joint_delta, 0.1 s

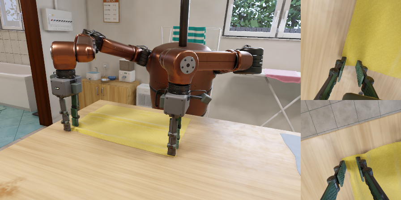R joints 109 55 -93 71 109 -85 127, 771 -274 23, 0 0 -100, -100 0 0, 32. L joints 105 41 -78 69 100 -91 -41, 770 130 23, 0 0 -100, -100 0 0, 32. Torso joints 229. Camera 1318 233 366, -89 -31 -33, -34 94 4

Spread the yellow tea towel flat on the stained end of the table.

R497487502475498497488501 L501486500472496498485501
